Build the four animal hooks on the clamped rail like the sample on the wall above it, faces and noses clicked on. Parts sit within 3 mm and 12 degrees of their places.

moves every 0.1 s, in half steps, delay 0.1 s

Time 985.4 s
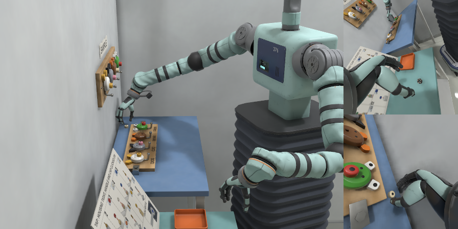C522 R447693707500600500419500442031t512517604i520560606m506561605e532623724 L551677510500600500567500426061t513498605i520424606m506424606e629645521

R502522500t500504499i500497499m500498499
R502510500t501508498i500495498m500496498
R502502500t500499500i500498500m500496500
Rt501503500i500496500m500497500
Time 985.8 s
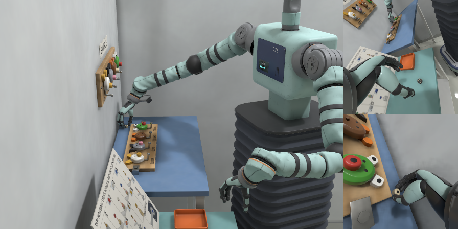C522 R447697708500600500419500442015t513525604i520552605m506553604e531625719 L551677510500600500567500426061t513498605i520424606m506424606e629645521

Rt501509498i499494499m499497499
Ri499495498
Rt501510497i499494498m500496499
hold
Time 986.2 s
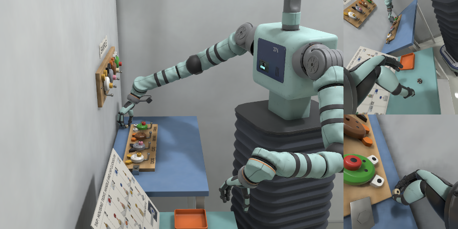C522 R447697707500600500419500442013t513526604i520551605m505551605e531625719 L551677510500600500567500426061t513498605i520424606m506424606e628645521

hold
Rt500502501
hold
Rt500502501
Rt500506500
Rt501509499
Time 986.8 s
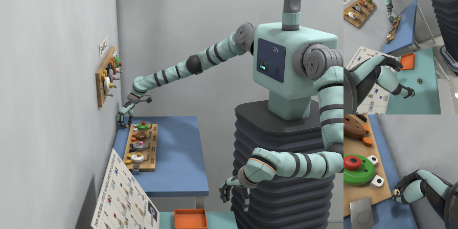C522 R447697707500600500419500442014t512524606i520549605m505550604e531625719 L551677510500600500567500426061t513498605i520424606m506424606e628645521

Rt502512497m500499499
hold
hold
Rt500502498
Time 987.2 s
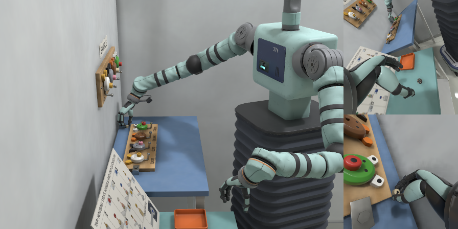C522 R447697708500600500419500442013t512526606i520550605m506551604e531625719 L551677510500600500567500426061t513498605i520424606m506424606e628645521

R502498500t500501498
hold
Rt501506497
R502494502t502511498
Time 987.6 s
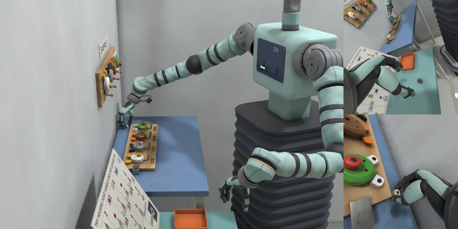C522 R447698707500600500419500442014t512523604i520549605m506550604e531626719 L551677510500600500567500426061t513498605i520424606m506424606e628645521

R502480502
R504462497
R509434486500500502500
R520418469
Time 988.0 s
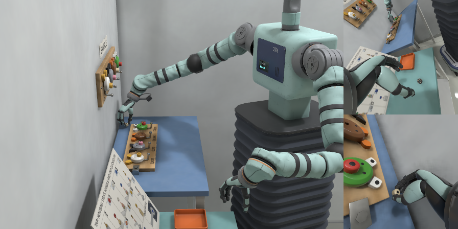C522 R447694707500600500419500442013t512525605i520550605m506551604e532624722 L551677510500600500567500426061t513498605i520424606m506424606e629645521

R538436437
R553464408
R558484394
R560494392
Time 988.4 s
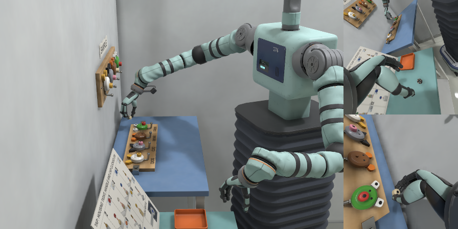C522 R454681695499600501419500442013t512525605i520550605m506551604e537616734 L551677510500600500567500426061t513498605i520424606m506424606e629645521

R559500396
R553504408
R538508433
R523510461
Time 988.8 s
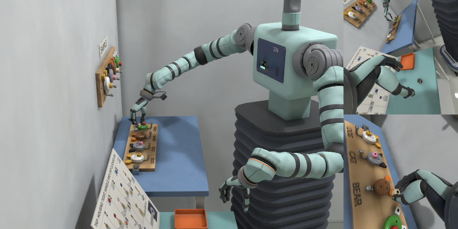C522 R466682672499600501419500442013t512525605i520550605m506551604e538619733 L551677510500600500567500426061t513498605i520424606m506424606e628645521

R511506482
hold
R502498502
hold
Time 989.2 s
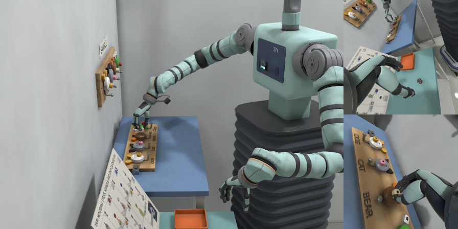C522 R469683667499600500419500442013t512525605i520550605m506551604e538622731 L551677510500600500567500426061t513498605i520424606m506424606e628645521

hold
hold
R502502502498500500500
R502508502496500503500
R502510502
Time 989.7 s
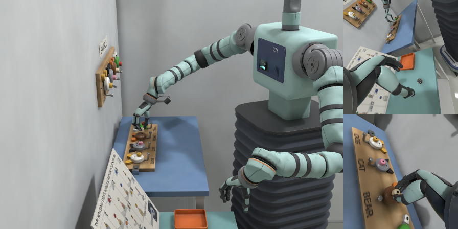C522 R469684667499600500419499442013t512525605i520550605m506551604e538622731 L551677510500600500567500426061t513498605i520424606m506424606e628645521

R502508502
R502508502
R502508502
R502504500
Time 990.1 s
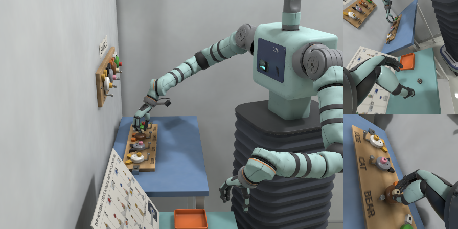C522 R469687667498600499419498442013t512525605i520550605m506551604e539623731 L551677510500600500567500426061t513498605i520424606m506424606e628645521

R502502500
hold
hold
hold
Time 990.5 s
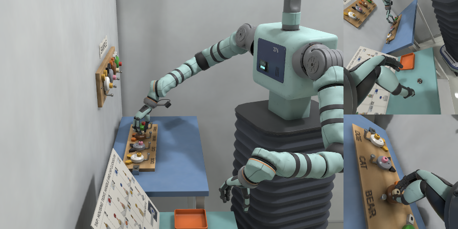C522 R469688667498600499419498442013t512525605i520550605m506551604e539624730 L551677510500600500567500426061t513498605i520424606m506424606e628645521

hold
R502498502
R502500502
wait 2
R500500502t501505499i500499500m500500501
R500502502t502515496i499494498m499496499
R502502502t503525490i498488495m499490495
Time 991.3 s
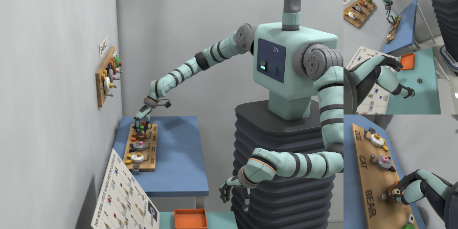C522 R469688667498600499419498442013t512526605i520551605m506551605e539624730 L551677509500600500567500426061t513498605i520424606m506424606e628645521

R502504502t504532485i497484493m499487493
R502508502
R502512502i497484493
R500516502m500487494
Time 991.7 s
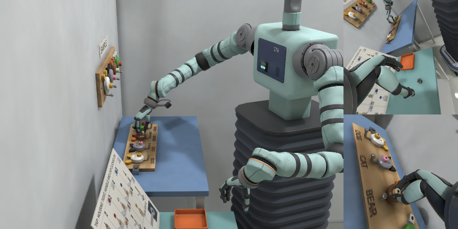C522 R469688667498600499419498442010t512528604i521550605m505550604e540624730 L551677509500600500567500426061t513498605i520424606m506424606e628645521

R500520502
R502520502
R504522501
hold
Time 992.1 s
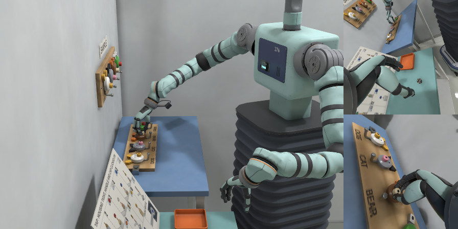C522 R469689667497600498419497442010t512528604i522549605m506550604e540625730 L552677509500600500567500426061t513498605i520424606m506424606e628645521

R502520502
R502512502
R502504502
R502502502
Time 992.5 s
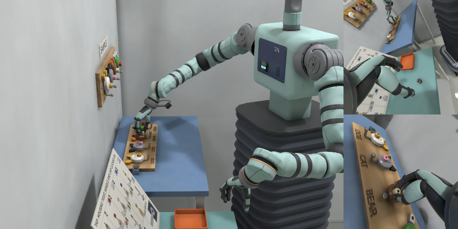C522 R469689667498600499419497442010t511528604i522549605m506550604e540625730 L551677509500600500567500426061t513498605i520424606m506424606e628645521

hold
hold
R502496502
R502490500
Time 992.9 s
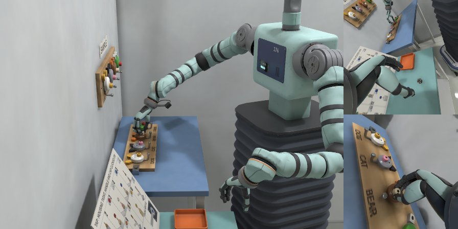C522 R469688667498600499419498442010t511528604i522549605m506551605e540624730 L551677509500600500567500426061t513498605i520424606m506424606e628645521

R502490500
Rt505527488i495487495m498488494
Rt506530486i495486495m498487493
Rt506529486
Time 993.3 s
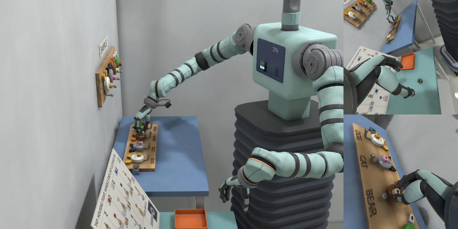C522 R469688667499600499419498442010t511528604i521550605m506551605e540624731 L551677510500600500567500426061t513498605i520424606m506424606e628645521

Ri496484493
Rt506528487
Rt504521491i497488495m499490495
Rt501508498i499496499m500497499
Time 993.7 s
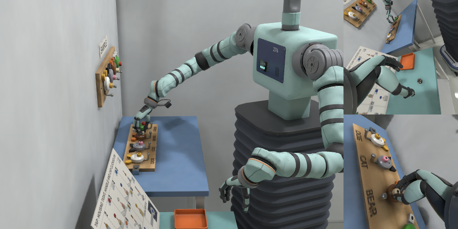C522 R469688667498600499419498442010t511528604i521550605m505551605e540624731 L551677510500600500567500426061t513498605i520424606m506424606e629645521

R500494502500498500500t500499500i500501500m500501500
R500496502i500501500m501502500
R502498502500502500500t500499500i500502500m500502500
R502498502t500499500i500502500m500503500
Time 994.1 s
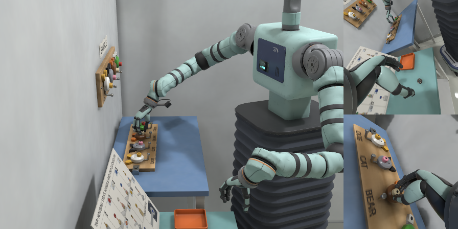C522 R469688667498600499419498441015t511525605i521552606m505552605e539624731 L551677510500600500567500426061t513498605i520424606m506424606e629645521

R504494501t500495499i500506499m500505500
R510478500t501490499i499511499m500511500
R525462501t501489500i499511500m500512500
R560450502502500500500t501492500m500507500
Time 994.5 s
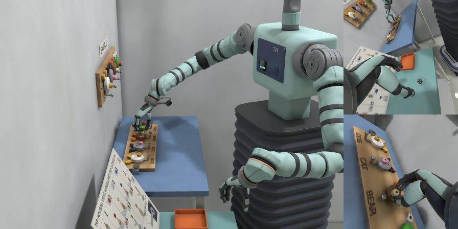C522 R471685667498600499419498442029t511519604i521561605m505561605e540623732 L551677510500600500567500426061t513498605i520424606m506424606e628645521

R596446501
R615450501502500498500t501498500
R615460501
R590474500
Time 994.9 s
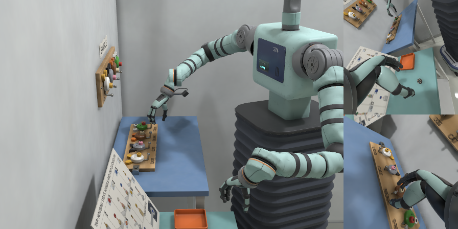C522 R494673668498600500419499442040t512513604i520566605m505565605e550615744 L551677510500600500567500426061t513498605i520424606m506424606e628645521

R557484501
R529490500
hold
hold
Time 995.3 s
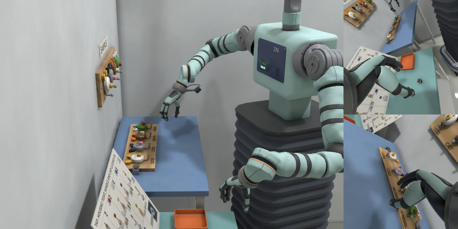C522 R502671668499600500419499442040t513513604i520566605m505565605e553613747 L551677510500600500567500426061t513498605i520424606m506424606e628645521

hold
R502498500
hold
hold
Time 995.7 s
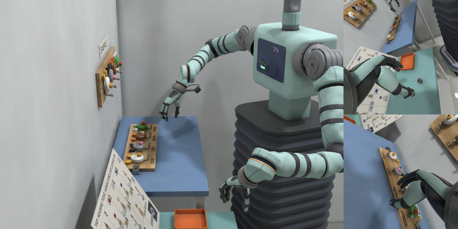C522 R501671668499600500419499442040t513513604i520566605m505565605e553613747 L551677510500600500567500426061t513498605i520424606m506424606e628645521

hold
hold
hold
hold
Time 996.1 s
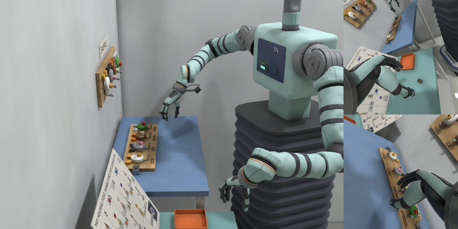C522 R501671668499600500419500442040t513513604i520566605m505565605e553613746 L551677510500600500567500426061t513498605i520424606m506424606e628645521

done
